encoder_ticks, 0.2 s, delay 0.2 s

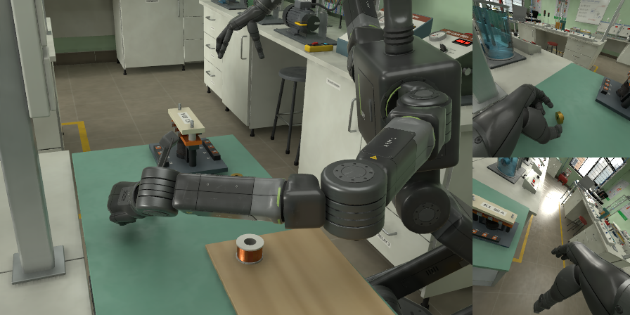R joints 13 124 23 126 105 -62 49, 415 -285 219, 0 0 -100, 100 0 0, 96, tips 15 -12 123, 21 106 124, 4 106 125, -13 107 122, -28 104 102. L joints 91 57 -85 72 134 -50 -5, 612 260 35, -19 -68 -71, -96 27 0, 24, tips 16 -20 124, 15 -74 125, 6 -44 74, -10 -40 66, -22 -39 59. Torso joints 171. Base. Camera 436 1139 556, -1 -91 -42, -100 0 2
2193,3459,2312,3478,3242,1346,2603,96,15,-12,123,21,106,124,4,106,125,-13,107,122,-28,104,102,3083,2700,1077,2870,3574,1479,1990,24,16,-20,124,15,-74,125,6,-44,74,-10,-40,66,-22,-39,59,171,0,0,2048

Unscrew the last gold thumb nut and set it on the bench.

2193,3459,2312,3478,3242,1346,2603,96,15,-12,123,21,106,124,4,106,125,-13,107,122,-28,104,102,3073,2700,1076,2884,3569,1495,1994,24,15,-20,124,15,-74,125,6,-44,74,-10,-41,65,-22,-40,59,171,0,0,2048
